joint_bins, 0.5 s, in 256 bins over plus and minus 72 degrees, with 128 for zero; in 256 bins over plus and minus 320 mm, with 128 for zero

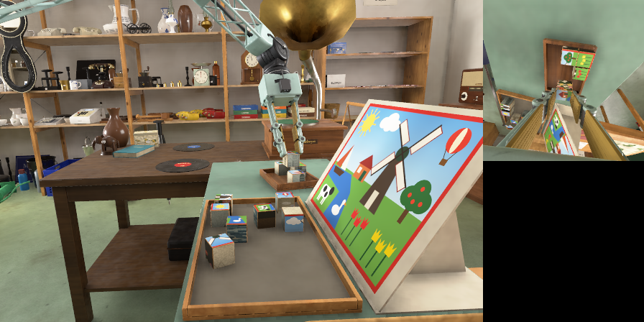R joints -29 62 64 -31 68 -56, 935 324 113, 10 -49 -86, 98 19 0, 39. Torso joints 152. Camera 760 -625 307, 2 97 -24, 100 -3 -3

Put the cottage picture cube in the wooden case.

128 129 128 128 127 129 1 128
